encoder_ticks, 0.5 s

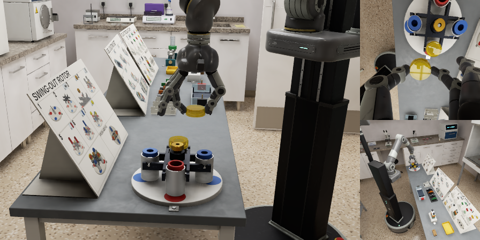R joints -2 42 10 95 -23 52 41, 638 91 182, 0 0 -100, 78 -63 0, 47, tips 0 -35 175, 30 95 176, 0 35 177, -30 96 176. Torso joints 914. Base. Camera 1330 890 519, -59 -74 -34, -79 62 2
2029,2522,2161,3127,1783,2637,2515,47,0,-35,175,30,95,176,0,35,177,-30,96,176,914,0,0,2048

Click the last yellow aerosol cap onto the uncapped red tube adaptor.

1976,2715,2196,2761,1680,2848,2232,32,0,-3,163,30,95,176,0,-13,156,-30,95,176,914,0,0,2048
